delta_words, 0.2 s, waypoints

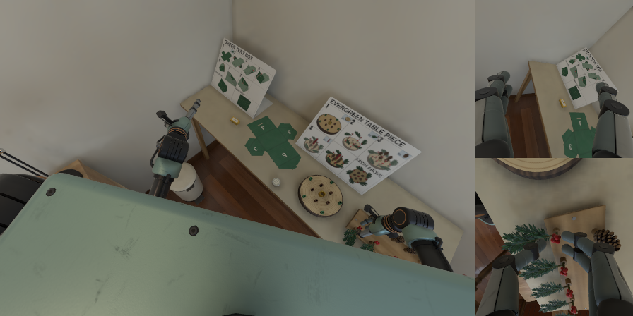R 531 798 75, 0 100 0, 84 0 54, 22, tips 0 -20 145, 12 19 147, -12 19 147. L -211 523 465, -12 38 92, 83 -47 30, 126, tips 0 75 145, 12 -74 147, -12 -74 147. Base. Camera 873, 0 89 46, 100 0 0

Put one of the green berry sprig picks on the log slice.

R down 14 ccw 1 open 1t500500500i500500500m500500500 L left 1 near 1 B500500500
